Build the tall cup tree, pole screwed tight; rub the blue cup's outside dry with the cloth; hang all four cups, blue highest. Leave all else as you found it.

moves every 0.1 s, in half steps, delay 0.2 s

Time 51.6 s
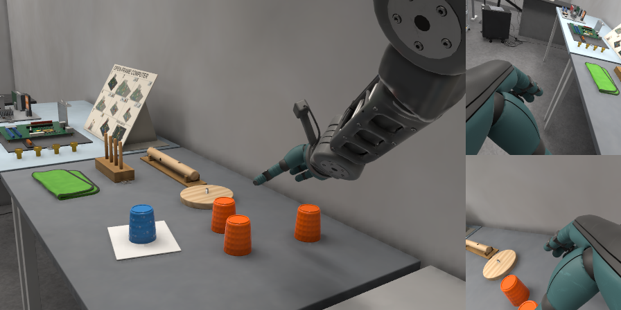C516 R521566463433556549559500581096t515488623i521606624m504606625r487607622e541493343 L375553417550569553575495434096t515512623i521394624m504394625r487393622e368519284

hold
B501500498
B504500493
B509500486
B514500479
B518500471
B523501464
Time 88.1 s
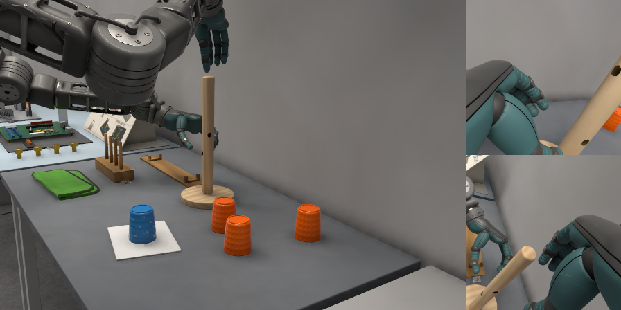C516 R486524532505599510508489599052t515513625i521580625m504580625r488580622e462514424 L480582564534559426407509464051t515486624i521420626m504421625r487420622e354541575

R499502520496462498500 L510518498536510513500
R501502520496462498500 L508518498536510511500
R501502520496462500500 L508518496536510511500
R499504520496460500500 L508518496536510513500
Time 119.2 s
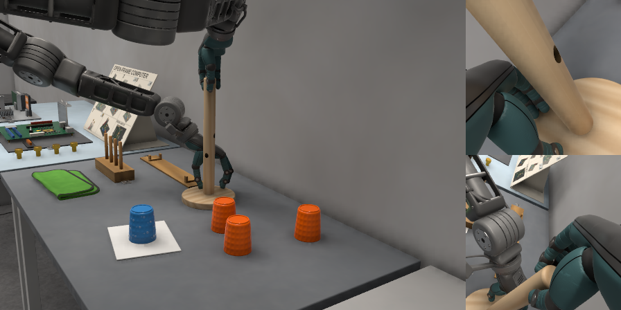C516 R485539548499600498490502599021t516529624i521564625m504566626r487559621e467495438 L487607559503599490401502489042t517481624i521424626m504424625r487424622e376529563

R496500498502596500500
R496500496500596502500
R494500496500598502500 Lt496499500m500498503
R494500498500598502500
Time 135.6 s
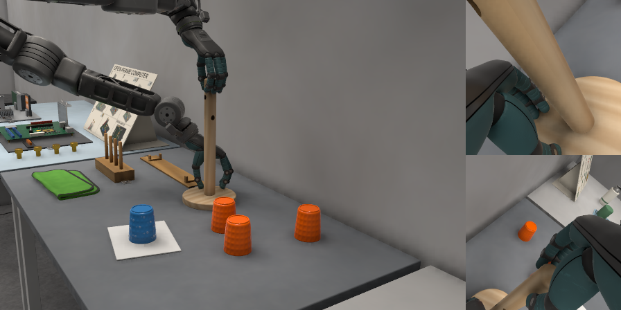C516 R487540548500600504578503438042t516519624i522576625m504576626r487571622e456486472 L487607558503599490401502489042t515482624i521424626m504425625r487424622e376529563

R492502496500388500500
R494502496500388500500
R494504498500388500500
R494504498500386500500e521500415
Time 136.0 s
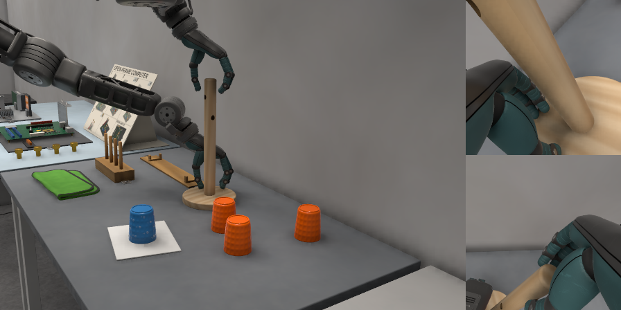C516 R486540547497600502599502512045t515517624i521576625m504576626r487577622e465483452 L487607558503599490401502489042t515481624i521424626m504424625r487424622e376529563

R494504496500388502500
R496502496500398502500e510498448
R498504498500410500500
R498502500500416500500
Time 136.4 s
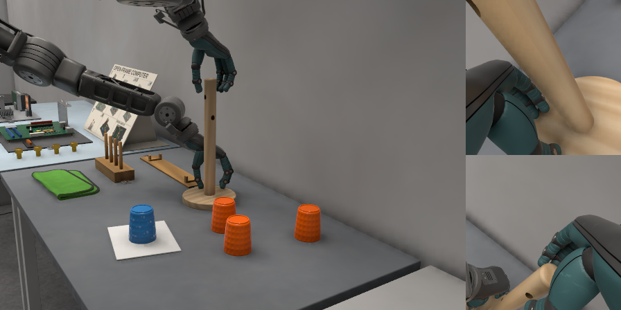C516 R486540547496600499563503578045t515517624i521576625m504576625r487577622e468484437 L487607558503599490401502489042t515481624i521424626m504424625r487424622e376529563

R498504498500418500500
R498504496500418500500
R496506496500416500500
R494506498498412500500e490540550
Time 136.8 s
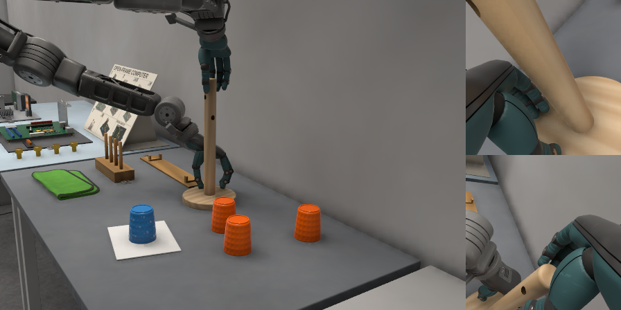C516 R487539547498600497509503600045t515517624i521576625m504576625r487577622e468488436 L487607558503599490401502489042t514481624i521424626m504424625r487424622e376529563

R494504498498408500500 Lt499505501
R492506496498400500500
R494506496498394500500
R492506496498404500500
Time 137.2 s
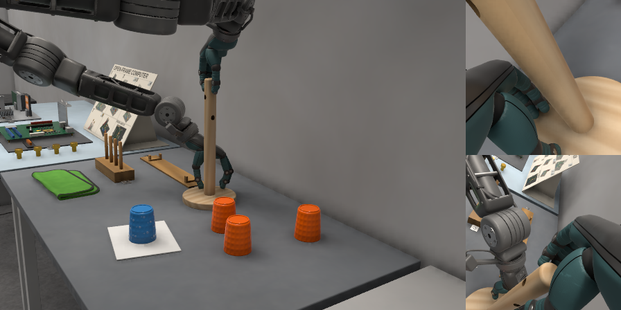C516 R487539547500600496447503585045t515517624i521576625m504576625r487577622e465494449 L487607558503599490401502489042t514481624i521424626m504424625r487424622e376529563

R494504498498420500500
R496504494498448500500
R494502496498476500500
R496504494498494498500
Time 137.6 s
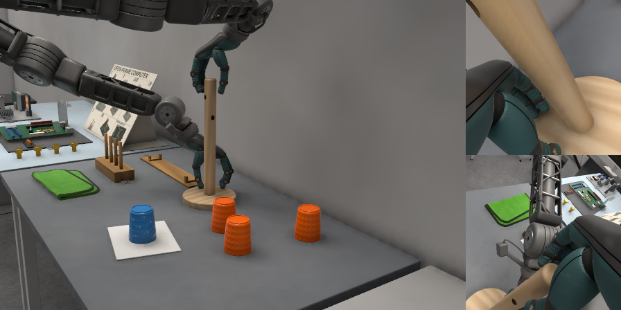C516 R486539547501600497410502543045t515517624i521576625m504576625r487577622e456491471 L487607558502600490401501489042t515481624i521424626m504424625r487424622e376529563

hold
Rt500503500i500498500m500497500r500497500 Lm500490505
R496504500t500512500i500488500m500488500r500488500
R496504502m500488500r500488500 Lt500506500
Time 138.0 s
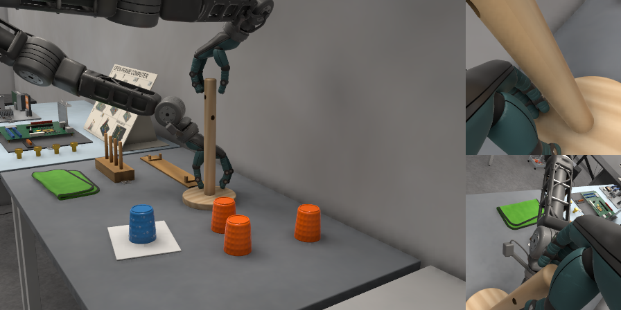C516 R487540547502600497409503541043t515517624i521576625m504575626r487576622e455491472 L487607558502599490401501489042t514481624i521424626m504424625r487424622e376529563

Rt500511500i500488500m500488500r500488500 Lm500489504
R496502498500502500500t500501500i500499499m500499499r500494500
R498504496500504500500t501510497i500493498m500497498
R498504496500504500500t502522492i499487495m500493496 Lm499489504
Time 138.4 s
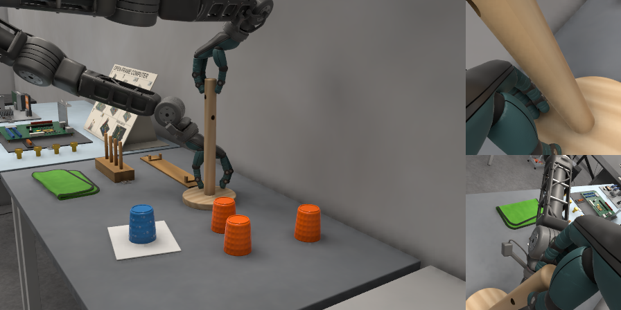C516 R487539547502600497409503541025t515526625i521566626m504566627r487562622e454490473 L487607559503599490401502489042t515482624i521424626m504425625r487424622e376529563

R496502498500524500500t503528489i499483494m501491496
R496502498500552500500t502526490
R496502496500576500500t502527489i499481494m501489496r500498500
R496500498502590500500t502527490
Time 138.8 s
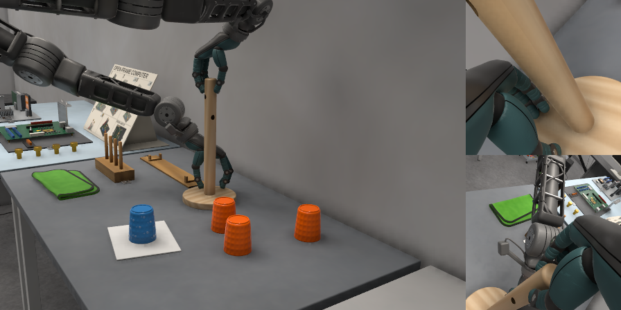C516 R487540547502600496418504556022t516530623i521566625m504567625r487561622e459493465 L487607559503599490401502489042t515481624i521424626m504424625r487424622e376529563

R496500498502596500500 Lt500505501
R496500498502598502500
R498500498502596502500
R498500498502596500500
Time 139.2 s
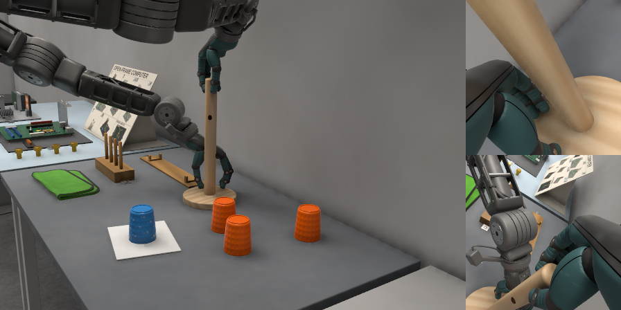C516 R486540547499600495468504595022t516530624i521566625m504567625r487559622e466496444 L487607559503599490401502489042t515481624i521424626m504424625r487424622e376529563

R496498498502596500500 Lm499490504
R496498498502596500500
R496498498502596500500 Lt499506501
R496498498502598500500
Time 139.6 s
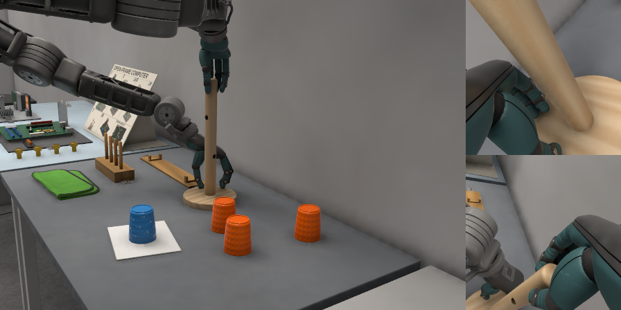C516 R486540547496600497534504594022t516530624i521566625m504567626r487559622e467493436 L487607558503599490401502489042t515481624i521424626m504424625r487424622e376529563

R496498498502598500500 Lm499491504
R496500498500596500500
R496500498500596502500
R496500498500596502500t502524491i499482494m500489496
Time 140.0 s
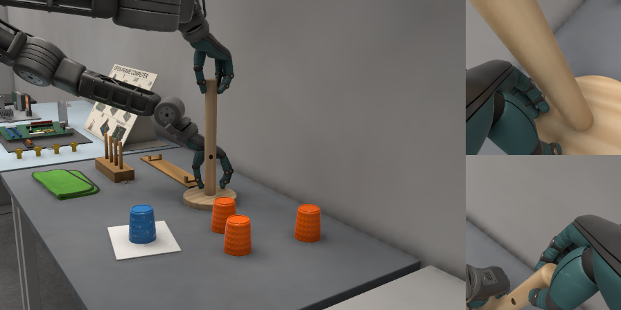C516 R486540547496600501585503552022t516530624i521566626m504567626r487559622e466492442 L487607558503599490401502489042t515481624i521424626m504424625r487424622e376529563

R494502498500590502500t501518494i500486496m500491497 Lt498506501
R494502496500580500500 Lm500491504
R494502496500552500500
Rt502521492i499485495m501490496 Lt498506501
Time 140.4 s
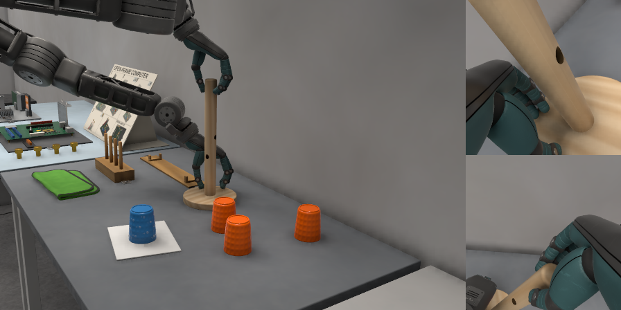C516 R487540548497600504600503492022t516530624i522566626m504567626r487559622e463494456 L487607558503599490401502489042t515481624i521424626m504424625r487424622e376529563

Rt502524491i498483494m501489496
Rt503527490i498482494m501488496
R492502496498500502500
R492502496498508502500t503527489
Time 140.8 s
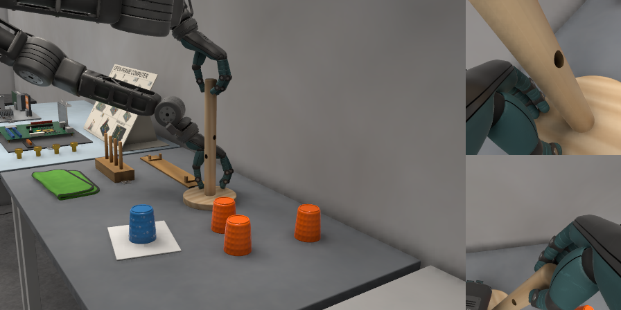C516 R487540548498600504598503482022t515530624i521566625m504566626r487559622e462494459 L487607558503599490401501489042t515481625i521424626m504424625r487424622e376529563

R494502496500516502500e495494516 Lt498507500m499491504
R494502496500522502500
R494502494500526502500 Lt497507500
R492502494500530502500
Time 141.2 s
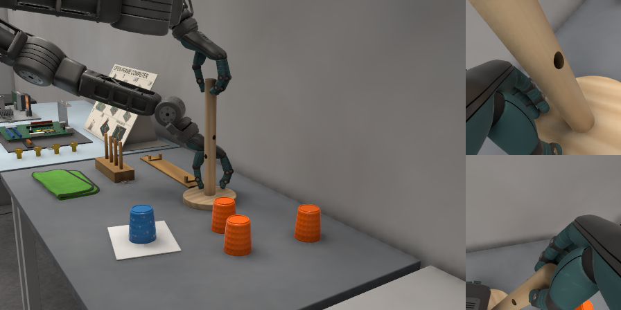C516 R487540548498600504596503472022t515530624i521566626m504567626r487559622e461494461 L487607558503599490401502489042t515481624i521424626m504425625r487424622e376529563

R492502494500530500500
R492502496498530502500
R494502494498530502500e487490526 Lm499490504
R492502494500524502500 Lt498505501
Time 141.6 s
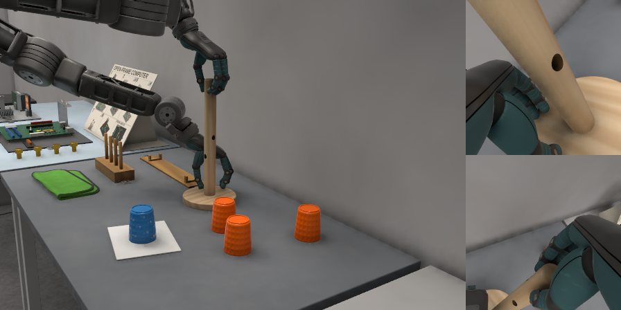C516 R487540548499600504588503453022t513529624i522565625m505567626r487559622e458495466 L487607558503599490401502489042t515482624i521424626m504425625r487424622e376529563

R492502494500516502500e496486514 Lm499489504
R492502494500512502500t507528489e498488510 L470546501
R492502494500510502500e500486508
R492502494500510502500e498492508
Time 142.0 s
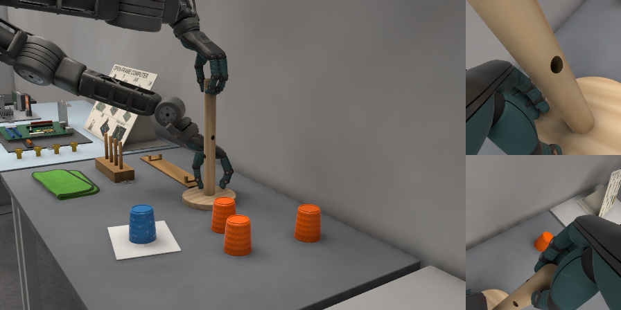C516 R487540548500600505581503442022t512529624i522564625m505567626r487559622e456492470 L487607558503599490401502489042t515482624i521424626m504425625r487424622e376528562

R492502494498510502500t509528489m499487495e496494510 Lm499489504
R492502494498510502500e496492510
R494502496500510502500e498488506
R494502496500512502500
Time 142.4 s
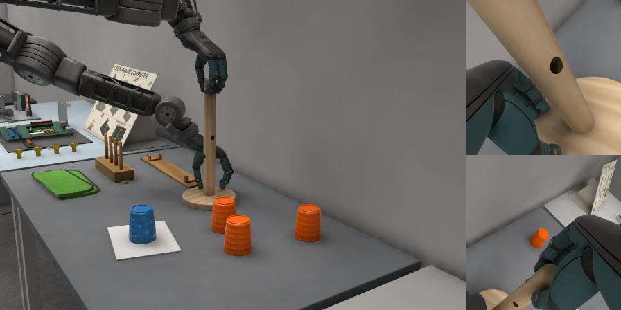C516 R487540548500600504577503436021t512529624i522564625m503566626r487559622e456491471 L487607558502599490401501489042t515482624i521424626m504425625r487424622e376529563

R494502496500512502500
R494504498500496500500t510528489m501489496 Lm499489504
Lt499505500
Lm498488504
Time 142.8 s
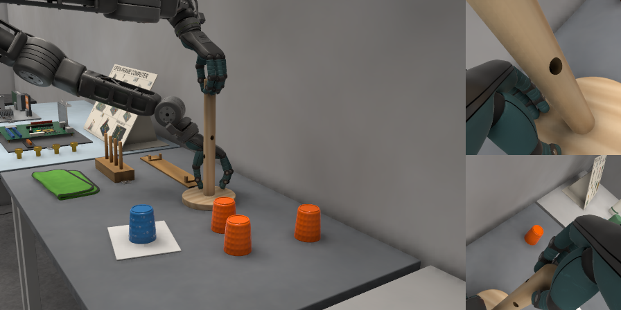C516 R487540548501600504574503433021t512529624i522564625m503566626r487559622e455490472 L487607558502599490401501489042t514482624i521424626m504425625r487424622e376529563

hold
hold
L472534505t499514501i500492500m498479503r500492500
Rt510528489 L472522507t500515500m498477502
L476500511t500516500m498477502
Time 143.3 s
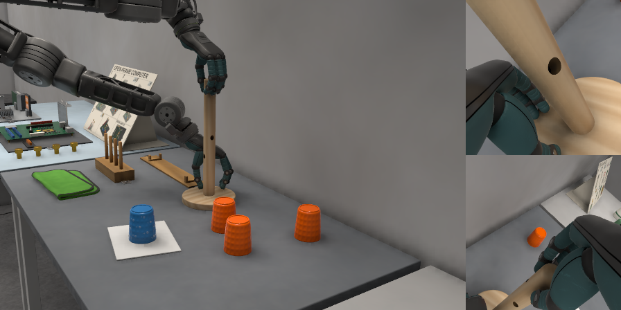C516 R487540548501600504576502435021t513529624i522564625m503565626r487559622e455490472 L487607558503599490401502490045t514483624i521423626m504423625r487422622e376529564

L483478519t501508499m498480501
L497448530t501497500m499489500
L507422538t501493500m501510499
L506416550m502515499
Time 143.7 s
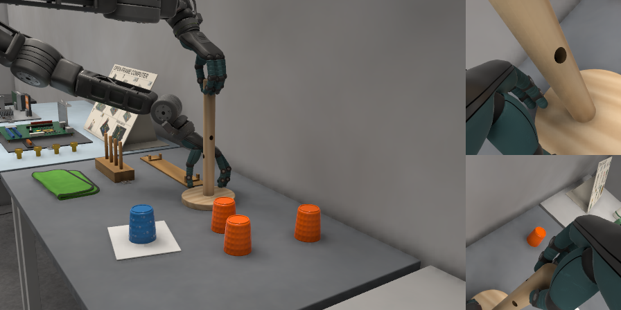C516 R486540547500600504576502435021t515529624i522565625m503565626r487559622e456490472 L483604560500599490401499489074t514497624i521417626m502401627r487416622e373529569

L504420550m501514499
L505434542t500498500
L505448530500500500500e499472522
L501474516
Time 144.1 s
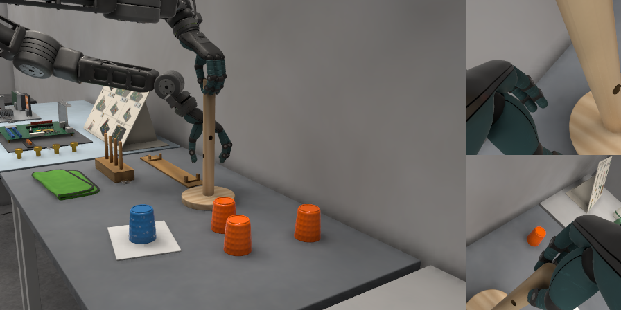C516 R486540547500600504576503435021t517529624i522565626m503564626r487559622e456490472 L485588570500599489401499489060t515491624i521416626m504415626r487416622e372523576

L500490508
L498502500
Rt505528489m502492497
hold
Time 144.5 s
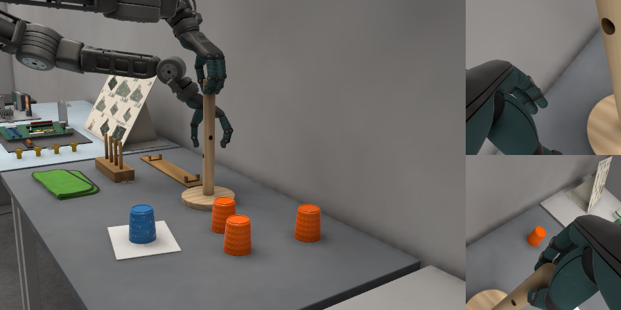C516 R486540547500600504576503435021t517529624i522565626m503564626r487559622e456490472 L485582573500599490401498489059t515490624i521416626m504416626r487416622e372521578

Lt500502500i499497500m500505498r500501500
Lt500509501i498489501m500519489r500516495
Lt500517500i496483499m502537468r501538477
Rt503528489m501491496 Lt500519499i495483498m502533460r502540458
Lt500513498m502518463r505525455
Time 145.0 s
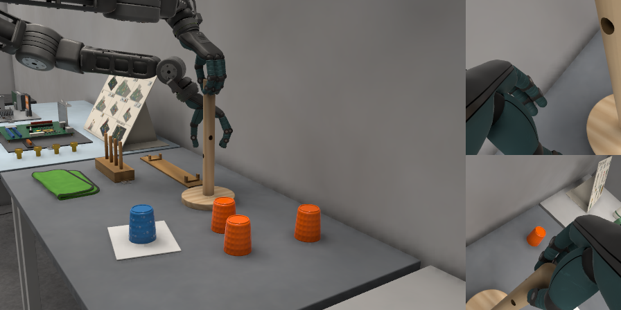C516 R486540547500600504576503435021t517529624i522565626m504564626r487559622e455490472 L485583573500599490401498489061t515496625i519408627m504430618r487427619e372521578

hold
hold
Li500499500r500500495
Lm500500499r500499496
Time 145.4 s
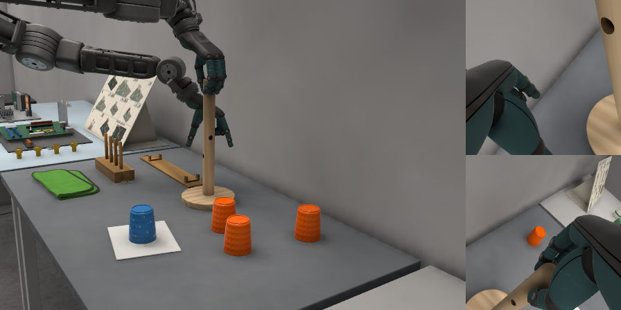C516 R486540547500600504576503435021t517529624i522565626m503565625r487559622e455490472 L485583573500599490401498489071t515512623i515395624m506457576r490461571e372521578

hold
Rt502520493i499487496m501494498 L496500500500498500500t500494502i500506502
Rt500506498i500496499m500498499 L484500503498492498500t501489501i500512501
Rt500499500i500501500m500501500r500501500 L470498509496484496500t500489501i500512501
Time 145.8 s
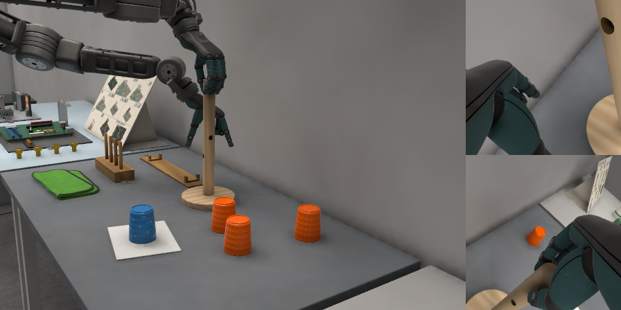C516 R486540547500600504576503435021t517529624i522565626m503565625r487559622e455490472 L485583573500599489401498489071t515512623i515395624m506457575r490460566e371521578

Rt500497500i500503500m500503500r500504500 L454496512494474492500t500489500i500511500
R500502500500496502500t500495500i499505500m500506500r500507500 L443494514492468490500t500490500i500511500
R498502500500482500500t499491500i499509499m501509499r500513500 L437494514490464490500t500489500i500512500
R496500498500466500500t499493501i499506500m501507500 L437494514490464490500t500489500i500511500
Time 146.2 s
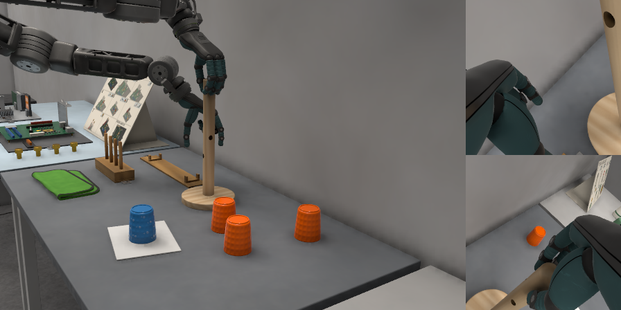C516 R486540547500600504576503435027t517526624i522568626m503567626r487562622e456490472 L478582575505599487403502475049t515498625i515410626m506457574r491460566e360525586

R500498498500454500500t499497500i500503500m500503500r500507500 L437494514490466490500t500490500i500512500
R502498500500444500500t499500500i500499500 L437494514490466490500t500490500i500512500
R500500502500430500500m500499500 L437494516492464490500t500491500i500506500
R500500500500420500500 L439494514492464490500t500495500
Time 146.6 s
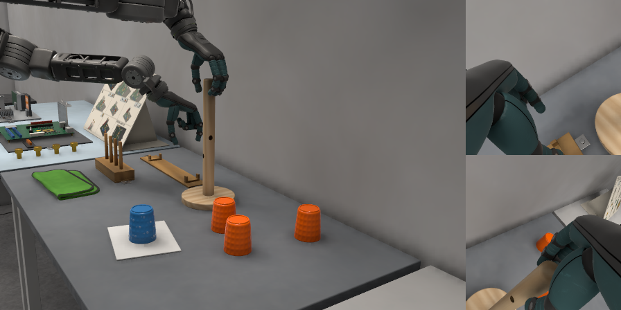C516 R486540547499600504590503456041t516519624i521575625m504574625r487573622e460489464 L466580577517597484413507452029t515485625i515426626m506457574r491460566e345531591

R500498498500416500500e527490427 L440496512490464492500t500497499i500507499m500500499r500500499e438516508
R500498500500414498500 L439494514490466492500t500496500i500502500m500499500r499500500e440512506
R500498502500414498500 L437494514492466490500t500496499i500504499e440512504
R500502500500414500500 L437496514492464490500t501492498i501506498m500500497r500500497
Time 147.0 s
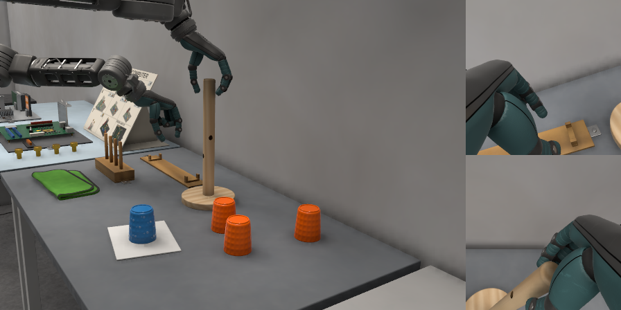C516 R485540547497600502599503510039t515519624i521574625m504574625r487574622e465488450 L454579580528595483428509431018t515478624i515433625m506457574r490460566e332535592

R500502498500416502500 L438496512490464490500t500499500i500499500m500500501r501500500
R502500498500416500500 L439494514490464490500m500500501r500500501
R502500500500416500500 L439494514492466490500r500500502
R502500500500414500500e503502480 L440496512492466492500
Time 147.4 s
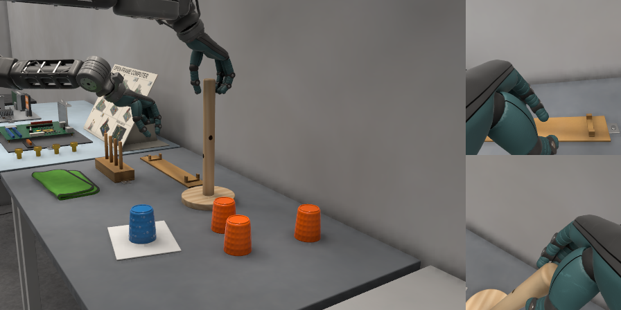C516 R485541547496600500576503565039t515520624i521574625m504574625r487574622e467489438 L441577583539591486448509415012t516473624i516435625m506457573r490460565e320537592

R502502500500414500500 L440494512492464492500
R502500500500416498500 L440494512492464490500e454500494
R500502500500416500500 L440494512492464490500
R500502500500414500500 L437496514492466490500
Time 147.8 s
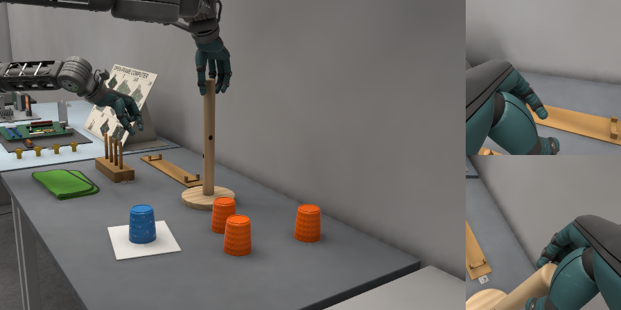C516 R486540547496600498526503597039t515520624i521574625m504574625r487574622e468490436 L429576586548588492472507404015t515474624i516432625m506456574r490460566e310539590

R500502500500414500500 L440498512490466490500
R498500500500414498500 L444502512492468492500
R498502502498414498500 L460518509494476494500
R500502500498416500500 L476530505496484496500
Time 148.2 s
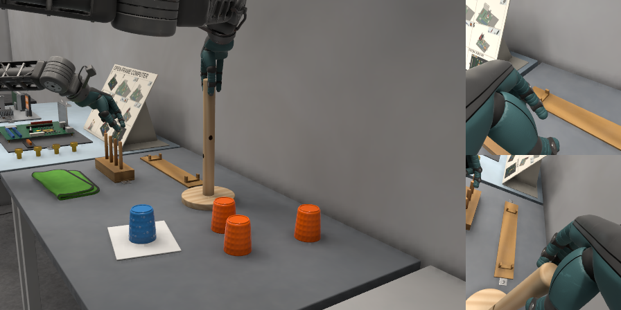C516 R486540547498600496467503594039t515520624i521574625m504574625r487574622e465495446 L417575588555583500496502400015t515475624i516432625m506456574r490460566e301539588

R498500500498424500500 L490524502
R498500500500436498500
R498500500500448498500 L500500500
R498502498498460500500
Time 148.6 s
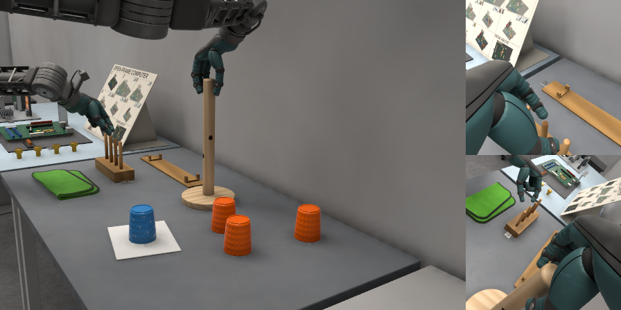C516 R485540547500600496422503562039t515520624i521574625m504574625r487574622e459493464 L412579590557582503506500400015t515475624i516432625m506456574r490460566e299540586

R498500498498476500500
R500500500
hold
hold
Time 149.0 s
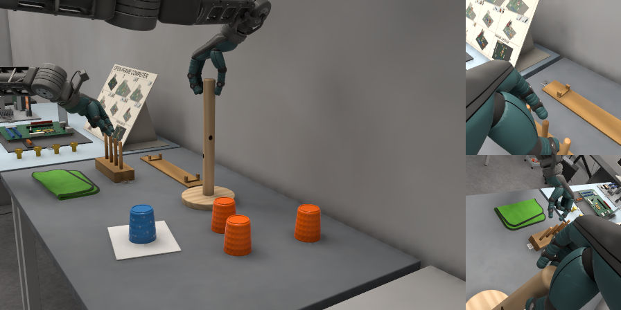C516 R485540547501600496409502541039t515520624i521574625m504574625r487574622e455491473 L412579590557582503506500400015t515475624i516432625m506456574r490460566e298540587

hold
hold
R502498500
R504496502
hold
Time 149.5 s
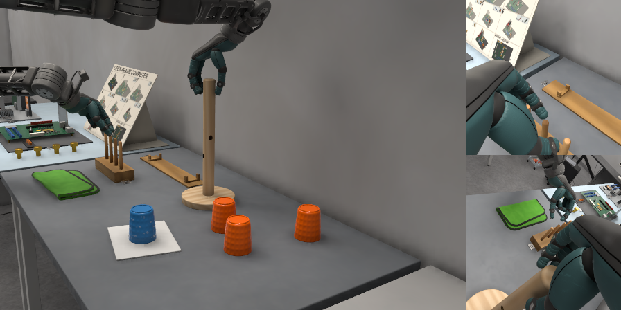C516 R485540547501600496409503542039t515520624i521574625m504574625r487574622e454491473 L412579590557582503506500400015t515475624i516432625m506456574r490460566e298540587

hold
hold
L510506496
L520514493
L528522487e528518491
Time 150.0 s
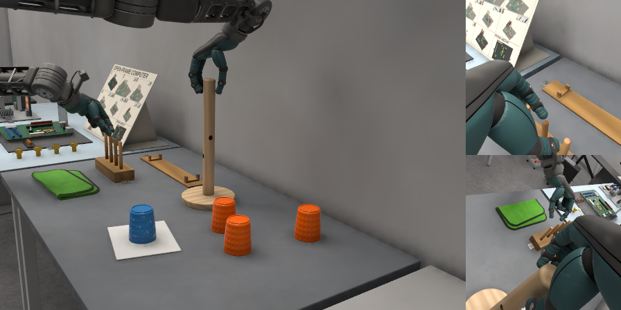C516 R486540547501600496409503542039t515520624i521574625m504574625r487574622e454490474 L412579590557582503506500400015t515475624i516432625m506456574r490460566e299540586

R502500500 L526528487
L518530493
L510532498
L504526500
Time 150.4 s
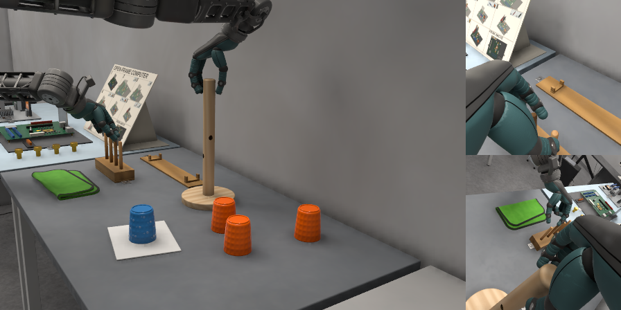C516 R486540547501600496409503542039t515520624i521574625m504574625r487574622e453490475 L418583587557582503506500400015t515475624i516432625m506456574r490460566e304544584

L500520500
R500500500 L500510500
hold
hold
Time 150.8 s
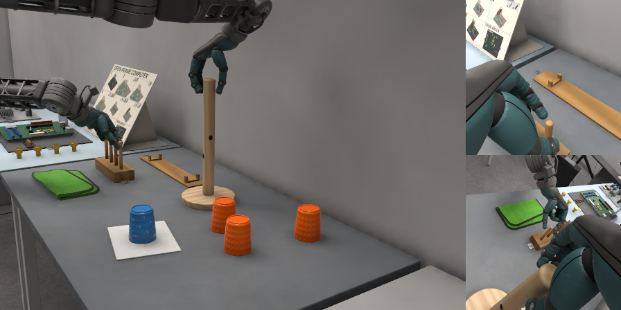C516 R486540547501600496409503542039t515520624i521574625m504574625r487574622e453490475 L418588587557582503506500400015t515475624i516432625m506456574r490460566e304545583

hold
hold
Lt500495500i500504500
L502500500
Lt500495500i500504500
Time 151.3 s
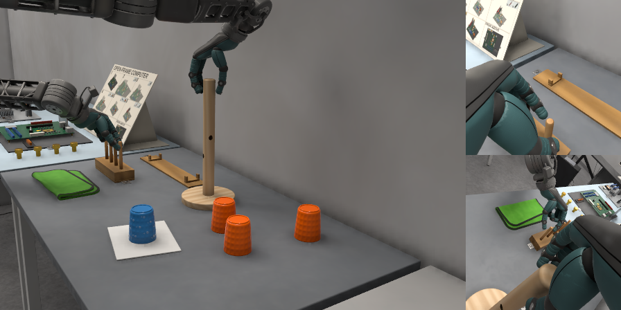C516 R486540547501600496409503542039t515520624i521574625m504574625r487574622e453490475 L418588587557582503506500400014t515474624i516433625m506456574r490460566e304545583

Lt500496500i500505500
Lt500496500
Lt500496500i500505500
Lt499496500i500505500
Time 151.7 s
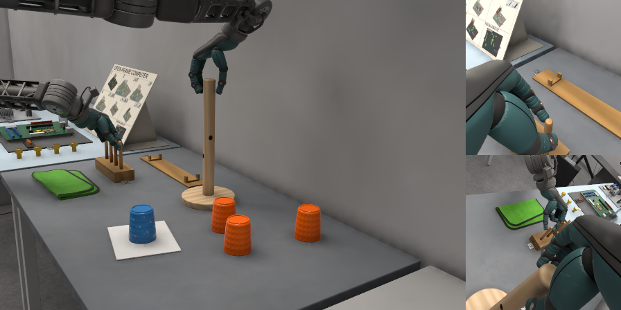C516 R486540547501600496409503542039t515520624i521574625m504574625r487574622e453490475 L419588587557582503506500400005t515468624i516438626m506456574r490460566e305545583

Lt499496500i500505500
Lt500496500i501505500
Lt500498499i500503499
Lt501494498i501507498m500500498r500500498
